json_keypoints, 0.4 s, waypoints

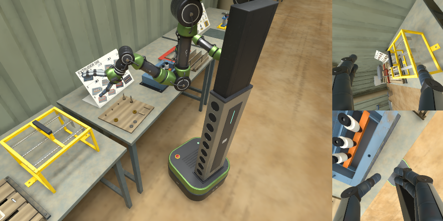R 443 -86 1043, -1 -3 -100, -53 -85 3, 28, tips 0 -23 145, 12 22 147, -12 22 147. L 261 664 1246, 36 87 -34, -13 -32 -94, 126, tips 0 75 145, 12 -74 147, -12 -74 147. Base. Camera -625 867 1846, 58 -44 -68, -60 -80 1
{"right": {"points": [444.2, -83.4, 1162.6, 455.7, -66.1, 1042.0, 430.2, -106.8, 1043.3], "thumb": [0.0, -23.2, 145.1], "index": [11.5, 22.0, 146.5], "middle": [-11.5, 21.8, 146.6]}, "left": {"points": [218.2, 559.2, 1286.9, 251.6, 640.5, 1177.3, 270.3, 686.7, 1314.7], "thumb": [0.0, 75.2, 145.4], "index": [11.5, -74.1, 146.5], "middle": [-11.5, -74.1, 146.5]}, "base": [0.0, 0.0, 0.000]}

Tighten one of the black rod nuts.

{"right": {"points": [553.2, 31.9, 1144.0, 554.0, 50.5, 1023.1, 551.8, 2.7, 1025.2], "index": [11.5, 22.1, 146.5], "middle": [-11.5, 21.3, 146.6]}, "left": {"points": [217.7, 559.6, 1286.6, 251.3, 641.1, 1177.1, 269.9, 687.1, 1314.5]}}
